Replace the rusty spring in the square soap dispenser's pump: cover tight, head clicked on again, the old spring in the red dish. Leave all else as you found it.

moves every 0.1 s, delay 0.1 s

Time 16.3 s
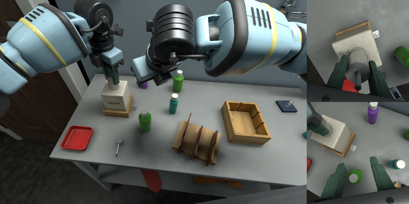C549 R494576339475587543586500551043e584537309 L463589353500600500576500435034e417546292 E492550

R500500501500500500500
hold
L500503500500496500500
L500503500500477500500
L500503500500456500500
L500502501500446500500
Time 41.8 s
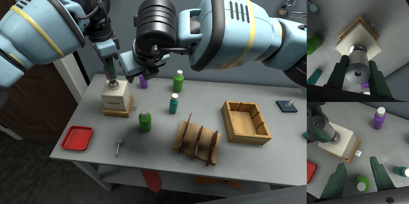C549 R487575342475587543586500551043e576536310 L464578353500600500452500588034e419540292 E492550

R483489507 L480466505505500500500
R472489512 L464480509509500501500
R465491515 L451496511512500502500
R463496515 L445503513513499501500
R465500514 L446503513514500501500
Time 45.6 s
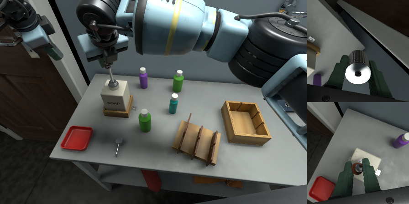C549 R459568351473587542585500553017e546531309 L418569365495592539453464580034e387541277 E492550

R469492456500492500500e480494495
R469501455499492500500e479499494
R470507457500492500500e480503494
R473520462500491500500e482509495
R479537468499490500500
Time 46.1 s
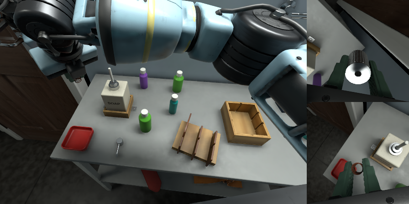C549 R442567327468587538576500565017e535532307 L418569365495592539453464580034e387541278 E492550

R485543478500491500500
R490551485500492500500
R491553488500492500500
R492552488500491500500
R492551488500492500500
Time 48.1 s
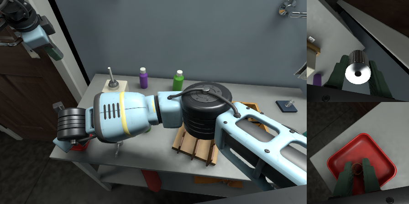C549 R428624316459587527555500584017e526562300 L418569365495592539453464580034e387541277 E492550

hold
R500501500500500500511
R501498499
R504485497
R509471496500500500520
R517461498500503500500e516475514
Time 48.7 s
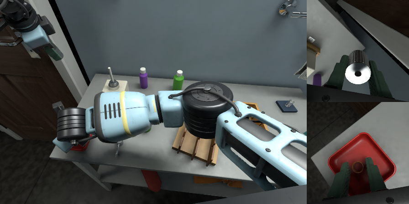C549 R430618314458587527555500584042e529559302 L418569365496592539453464580034e387541277 E492550

R526457502500507499500
R533456505500509499500
R537460507499510500500
R543468510499512500500
R549476511500513500500
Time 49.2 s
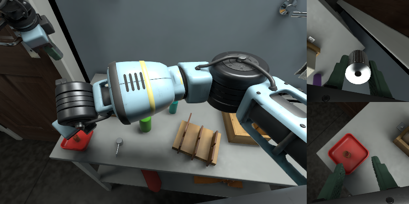C549 R446598316463587533566500575048e544546309 L418568364496592539453464580034e387541277 E492550

R553486511500512500500
R555494512499512500500e547494505
R556499512499512499500e547495502
R556500512500511499500e547498499
R556500511500511500500e549499496
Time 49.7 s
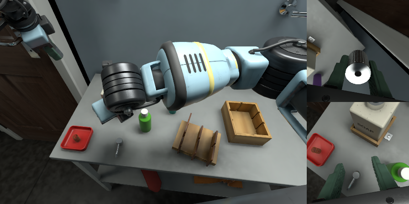C549 R478592323472587541582500557048e569543311 L418569365496592539453464580034e387541277 E492550

R555500511499511500500e548499493
R555500512500511499500e546499490
R555501512500512499500e546499487
R556501511499512500500e546499483
R555500511499511500500e546499480
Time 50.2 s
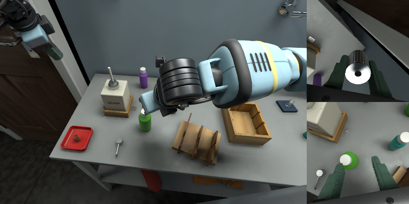C549 R505592328480587545592500540048e595543305 L418569364496592539453464580034e387541277 E492550

R555500511500511499500e543499478
R555500510500511499500e542498475
R556500510500511500500e542498471
R556500511500511500500e537498470
R556501511500511499500e534499469
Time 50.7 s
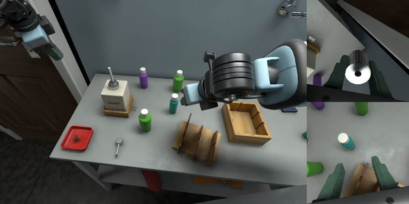C549 R536593334490587548598501520048e618542290 L418569365496592539453464580034e387541277 E492550

R555500511500511500500e531497468
R555500510500512500500
R555500510500511499500
R555500510499511500500
R556500510499511500500
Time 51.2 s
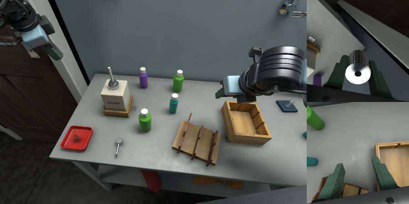C549 R566592339500587549600500499048e633542272 L418568364496592539453464580034e387541277 E492550

R556500511500511499500
R555500510500511499500
R555500510500512500500
R555501510500512500500
R555502510500511500500
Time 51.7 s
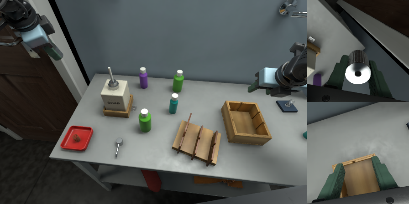C549 R597592345511588547597500477048e640541259 L418569364495592539453464580034e387541277 E492550

R555504509500511500500
R554508509500511499500
R553513509500512499500
R551518509500512500500
R547522508500511500500e500500502
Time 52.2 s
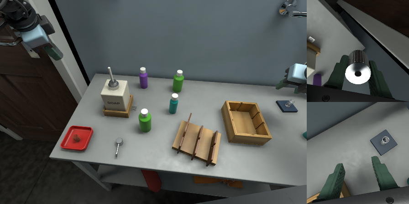C549 R629598350521588542589500455048e642542254 L418569364495592539453464580034e387541277 E492550

R536520506500508499500e499499504
R524515505501506499500
R512509502
hold
R500499500500500500500
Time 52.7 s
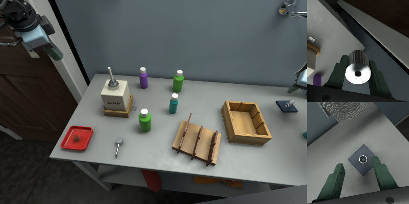C549 R641605352526588541585500447048e641542256 L418569365495592539453464580034e387541277 E492550

hold
R500502501500500500488
R503514502
R506526502
R508530503
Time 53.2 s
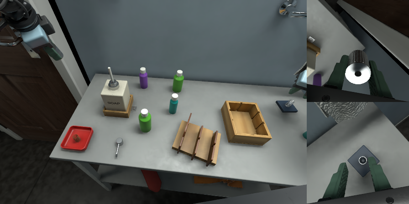C549 R642609353526588540584500446036e641543257 L418569365495592539453464580034e387541277 E492550

R507528503
R504522503
R502517502
R501509501
R500503500
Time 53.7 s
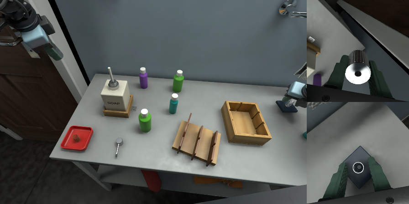C549 R645622354526588540584500446036e639546261 L418569365495592539453464580034e387541277 E492550

R500500500
R500500500500500500475
hold
hold
hold
hold
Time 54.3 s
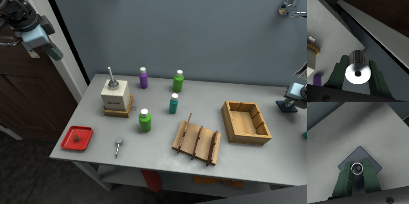C549 R645622354526588541584500446017e639546261 L418569365495592539453464580034e387541277 E492550

hold
R500500500500500500492
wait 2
R499488500
R495477500
R480476500500497500500
R463482500500493500500
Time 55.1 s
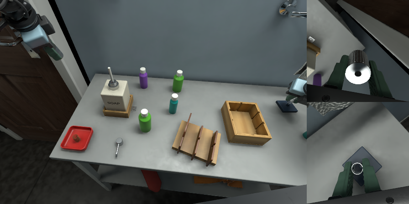C549 R641614354525588541585500448017e640545259 L418569365495592539453464580034e387541277 E492550

R452485501500491500500
R448486501500491500500
R445486501500491500500
R445486501500491500500e494496514
R445487501499490500500
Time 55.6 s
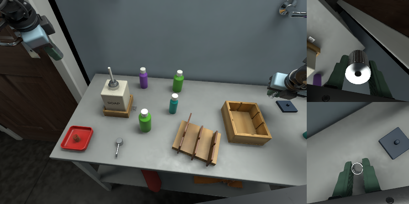C549 R610606355517587545594500465017e638544263 L418569365495592539453464580034e387541277 E492550

R446487500499490500500
R446487500500491501500
R446486501500491501500
R445486501500490500500e484497525
R445487500500490500500e482495526
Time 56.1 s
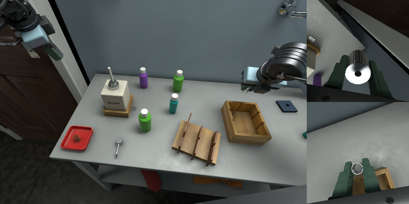C549 R583599355509588547598500481017e631543275 L418569365495592539453464580034e387541277 E492550

R445487500500491500500
R445486500500491500500
R446486500500491501500
R446486500500490501500e473495526
R446486500500490500500e469493527
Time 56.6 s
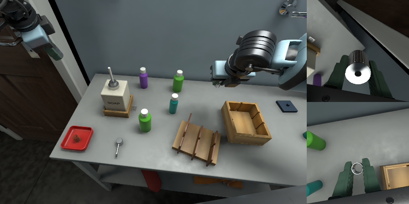C549 R550591355499588548600500501017e618541290 L418569365495592539453464580034e387541277 E492550

R446487500500491500500e467493526
R445487500500491500500e465495525
R445486500500491500500e463494523
R445487500500490500500e461493521
R446485500501490501500
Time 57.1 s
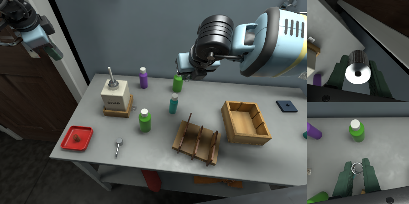C549 R520583355491588547598500519017e599537303 L418569365495592539453464580034e387541277 E492550

R446487499500491501500
R446486500500491500500
R445486500500490500500
R445486499500490500500e455492509
R446486499501491500500e454490506
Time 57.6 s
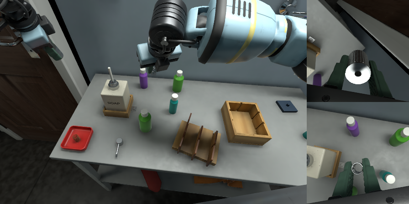C549 R493576355484588545594500534017e575534310 L418569364495592539453464580034e387541277 E492550

R446487499501491500500e454491503
R446486500500491501500
R449487499500491501500
R459489499500493500500
R472493499500495500500
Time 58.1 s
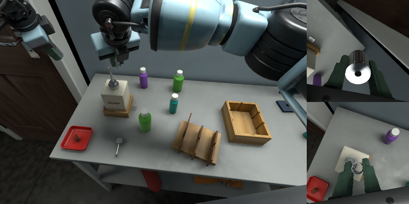C549 R465570355477588541587500549017e551530310 L418569365495592539453464580034e387541277 E492550

R486496500
R496499501501499501500
R500500501
hold
R500502500
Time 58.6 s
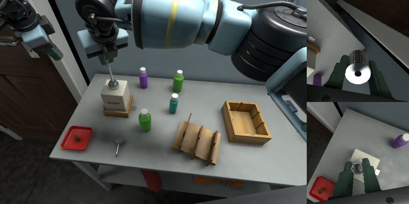C549 R461569355475588542586500551017e548530310 L418569365495592539453464580034e387541277 E492550

R501512500
R501523500
R500529500
R500529500
R500524499
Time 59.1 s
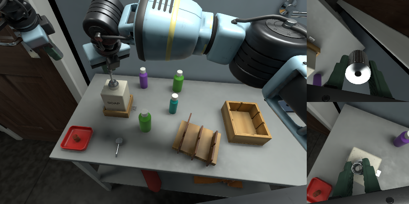C549 R462580355476588541586500551017e548536310 L418569364495592539453464580034e387541277 E492550

R500517500
R500513500
R500510500
R500506500
hold
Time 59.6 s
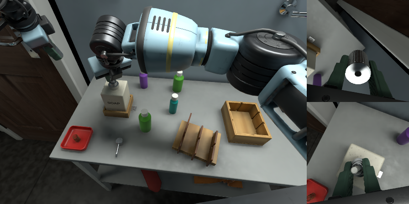C549 R462587355475587542586500551017e549540310 L418569365495592539453464580034e387541277 E492550

hold
R500500500499500499517
R500497500
R501486498500500500500
R503473496501500500512 L503500499
R506463494 L514499497497500499500
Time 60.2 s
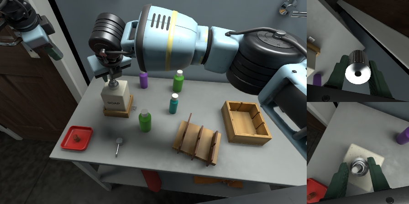C549 R462583354476588541586500551041e549537310 L418569364495592539453464580034e387541277 E492550

R511459492 L527498494493500499500
R524466488500500501500 L540497491490500499500
R536478484 L549496489488500499500
R544491481e547493500 L552496488487500498500
R545500480500500500500 L552496488487500498500
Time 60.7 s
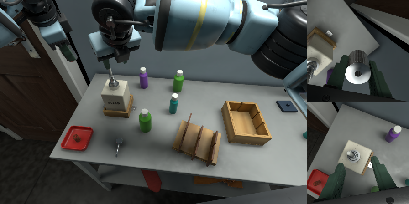C549 R474566348475587542586500551046e565529311 L438567360497597523452478585034e401538286 E492550

R541513482 L550496488487500498500
R536523484500500500500 L548497488487500498500
R526523488 L538502491490500499500e532491509
R516518493500500500500 L526507494494500499500e519492505
R507510496 L512515497497500499500
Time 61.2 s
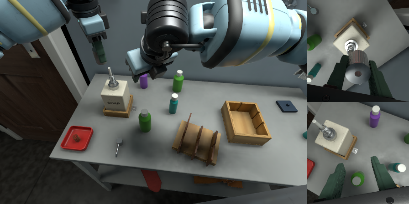C549 R493574339475587543586500551046e583534309 L461567354499600502452498588034e419533292 E492550

L503523499
L500526500
L499527500
L500521500
L500515500
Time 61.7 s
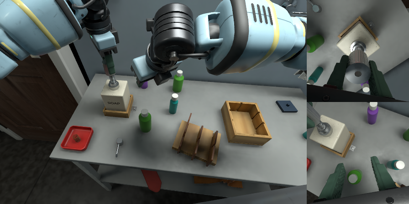C549 R494576339475587543586500551046e584534308 L464580353500600500452500588034e418540292 E492550

L500511500
L500509500
L500505500
hold
hold
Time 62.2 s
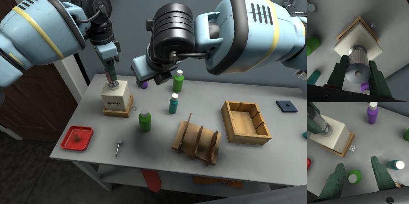C549 R494576339475587543586500551046e584534309 L464584353500600500452500588034e417542292 E492550

L500502500
L500505500
L500507500
L500507500
L500506500
